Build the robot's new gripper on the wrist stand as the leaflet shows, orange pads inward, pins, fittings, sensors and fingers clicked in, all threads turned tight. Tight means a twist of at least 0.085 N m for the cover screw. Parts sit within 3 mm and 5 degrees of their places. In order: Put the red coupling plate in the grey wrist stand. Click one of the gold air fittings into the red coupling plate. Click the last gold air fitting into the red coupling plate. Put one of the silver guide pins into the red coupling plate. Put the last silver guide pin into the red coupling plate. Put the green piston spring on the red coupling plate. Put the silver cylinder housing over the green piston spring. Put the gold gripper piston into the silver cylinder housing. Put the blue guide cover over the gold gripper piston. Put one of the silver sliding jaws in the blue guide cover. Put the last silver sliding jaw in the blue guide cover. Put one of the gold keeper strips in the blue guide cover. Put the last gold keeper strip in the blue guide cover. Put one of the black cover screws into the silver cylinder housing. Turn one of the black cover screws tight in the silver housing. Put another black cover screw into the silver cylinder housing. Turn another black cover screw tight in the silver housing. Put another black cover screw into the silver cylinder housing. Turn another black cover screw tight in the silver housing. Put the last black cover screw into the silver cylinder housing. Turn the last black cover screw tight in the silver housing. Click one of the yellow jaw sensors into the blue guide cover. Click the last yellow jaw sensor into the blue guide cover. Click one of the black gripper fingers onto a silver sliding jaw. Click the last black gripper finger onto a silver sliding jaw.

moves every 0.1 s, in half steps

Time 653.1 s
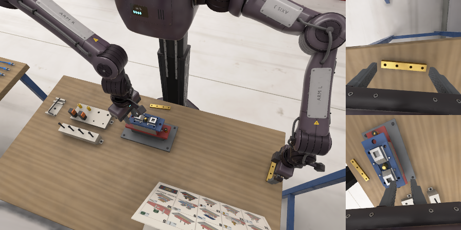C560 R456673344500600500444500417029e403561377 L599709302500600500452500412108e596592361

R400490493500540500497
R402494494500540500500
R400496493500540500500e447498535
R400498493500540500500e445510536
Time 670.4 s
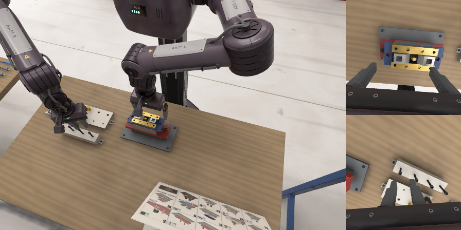C560 R405684341500600500402500479026e373575395 L477674349500600500405500531110e542574332

R509542506 L590476451
R505520504 L593484450
R503504503 L590488451
L590492451500500500500e589494537
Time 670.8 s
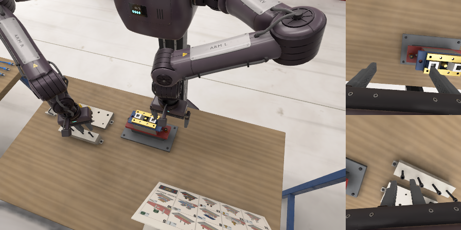C560 R406690341500600500402500479026e373578394 L497670338500600500405500531110e565572338

R499498502 L591494450e581498540
L589496449e570504540
L589500449
L589504449
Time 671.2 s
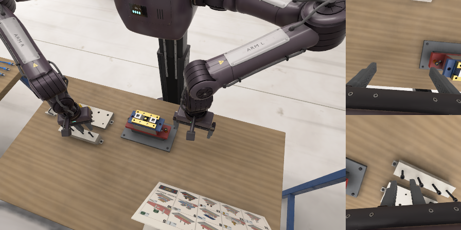C560 R406690342500600500402500479026e373578394 L515670328499600500405499531110e582573348

L591506450
L588510451
L580514456
L557518469
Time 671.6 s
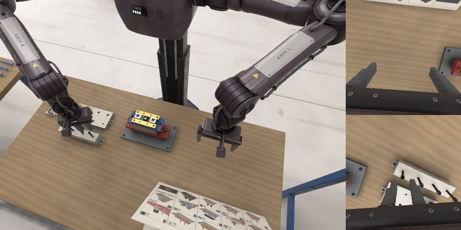C560 R406690341500600500402500479026e373578394 L535672316499600500405499531110e592577356

L533520481e502502501
L514512492e497494497
hold
L499496504
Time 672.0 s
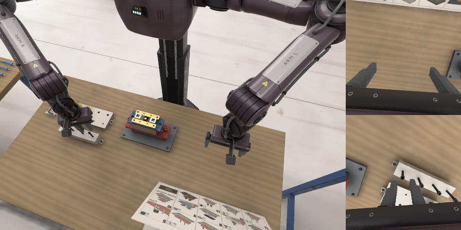C560 R406690341500600500402500479026e373578394 L541676312500600500405500531110e593577357

hold
hold
hold
L497498503
L495498502
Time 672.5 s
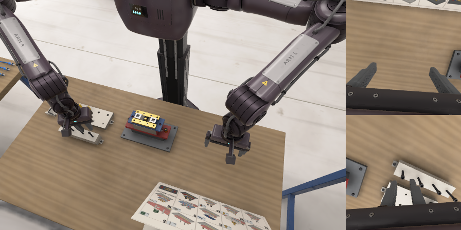C560 R406690341500600500402500479026e373578394 L541675312500600500405500531110e593577357

hold
hold
hold
R501514503
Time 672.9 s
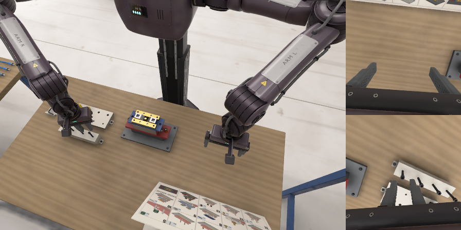C560 R406691341500600500402500479026e373578394 L541675312500600500405500531110e592577357

R502526501
R499528502
R497522501e499526497
R499512502
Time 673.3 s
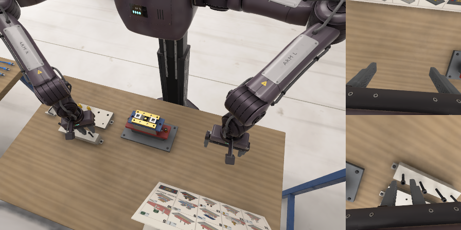C560 R406697341500600500402500479026e374583393 L541675312500600500405500531110e592577357

hold
R499498504
R499498504500500500474
hold
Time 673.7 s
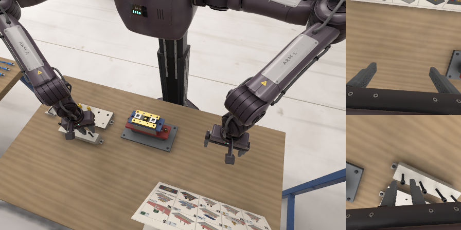C560 R406697341500600500402500479026e374584393 L541675312500600500405500531110e592577357

hold
hold
hold
hold
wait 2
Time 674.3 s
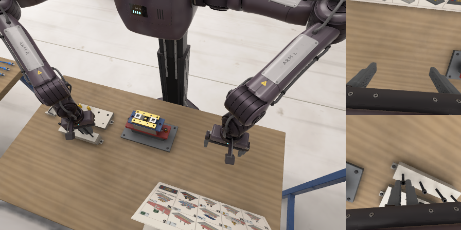C560 R406697341500600500402500479009e374584393 L541675312500600500405500531110e592577357

R499480502
R499462502
R499454502
R500452504
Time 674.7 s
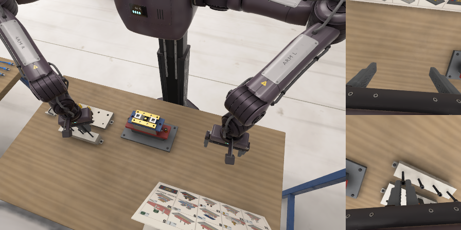C560 R406690341500600500402500479009e372580394 L541675312500600500405500531110e592577357

R501448503500502500500
R505444504
R525436508500508500500
R548430510500514500500
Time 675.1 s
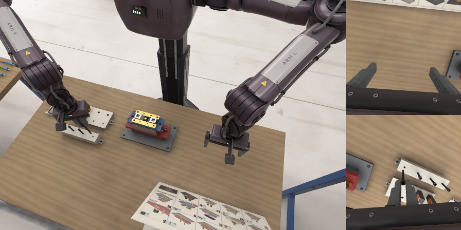C560 R409677342500600500402500482009e371574397 L541675312500600500405500531110e592577357

R565432510500520500500
R577442513500524500500e530474473
R585450514502526501500e537474465
R587456513500526500500e544464466
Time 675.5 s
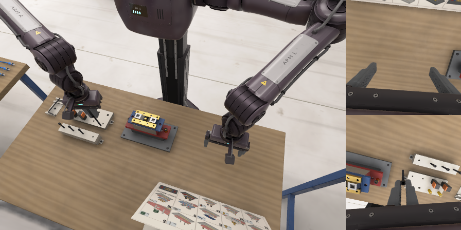C560 R423665344500600500400500497009e376568393 L541675312500600500405500531110e592577357

R591464514500528500500e549468463
R590468516500528500500e553472463
R590474516501528498500e560474463 L499498504
R588484515501528498500e558488462
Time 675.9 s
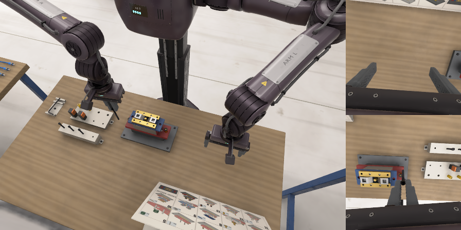C560 R446657347500600500402500521009e388561385 L541675312500600500405500531110e592577357

R570498513500522500500
R546510509500514500500
R521518506499508497500
R505520504
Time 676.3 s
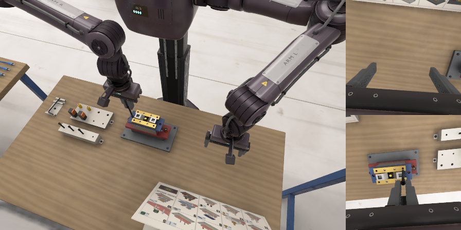C560 R458659348500600500406500533009e395563379 L541676312500600500405500531110e592577357

R497512503
hold
hold
hold
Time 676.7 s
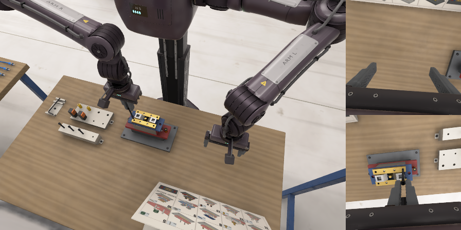C560 R457660349501600500406500533009e395564379 L541676312500600500405500531110e592577357

R501506503
R499512502499500502500
R499512504
R499510504
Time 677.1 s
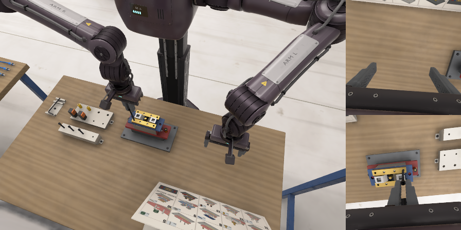C560 R458663348500600500406500533009e396565378 L541676312500600500405500531110e592577357

R499510504
R499508504
hold
R499500504
